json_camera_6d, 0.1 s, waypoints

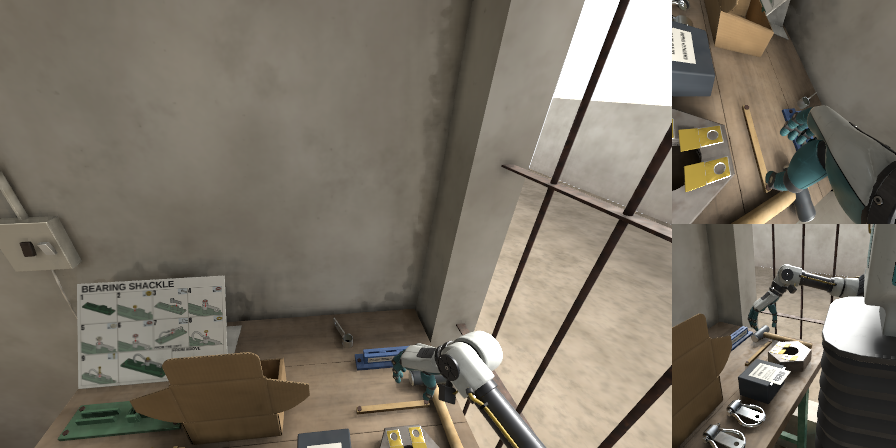R 190 403 675, 0 89 46, -77 -29 56, 58, tips 15 10 125, 21 82 126, 4 84 126, -13 84 122, -28 84 109. Base. Camera 789, 0 -88 -47
{"arm": {"position": [0.190, 0.403, 0.675], "rotation": [-0.633, 0.360, -0.685, -0.774, -0.290, 0.563], "gripper": 0.058, "thumb": [0.015, 0.010, 0.125], "index": [0.021, 0.082, 0.126], "middle": [0.004, 0.084, 0.126], "ring": [-0.013, 0.084, 0.122], "little": [-0.028, 0.084, 0.109]}, "base": [0.000, 0.000, 0.000]}

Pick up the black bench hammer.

{"arm": {"position": [0.191, 0.394, 0.685], "rotation": [-0.806, 0.277, -0.524, -0.592, -0.382, 0.710], "gripper": 0.058, "thumb": [0.015, 0.012, 0.125], "index": [0.021, 0.085, 0.125], "middle": [0.004, 0.087, 0.125], "ring": [-0.013, 0.082, 0.122], "little": [-0.027, 0.084, 0.109]}, "base": [0.001, 0.000, 0.001]}
